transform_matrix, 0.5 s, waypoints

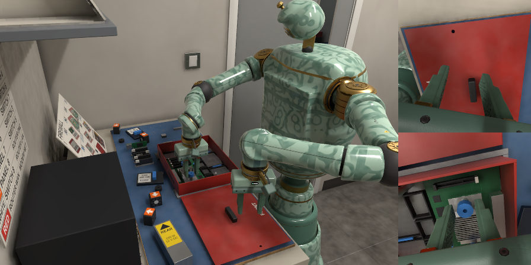R 489 3 69, 0 0 -100, 100 4 0, 29. L 423 307 129, 0 0 -100, 94 -33 0, 44. Base. Camera 788 854 703, -32 -83 -46, -93 36 1
right matrix: -0.040 0.999 0.005 0.489 0.999 0.040 -0.005 0.003 -0.005 0.005 -1.000 0.069; gripper: 0.029
left matrix: 0.328 0.945 -0.003 0.423 0.945 -0.328 -0.003 0.307 -0.004 -0.002 -1.000 0.129; gripper: 0.044
base: 0.000 0.000 0.000

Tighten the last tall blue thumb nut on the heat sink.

right matrix: 0.774 0.634 -0.001 0.490 0.634 -0.774 -0.004 0.003 -0.003 0.003 -1.000 0.068; gripper: 0.000
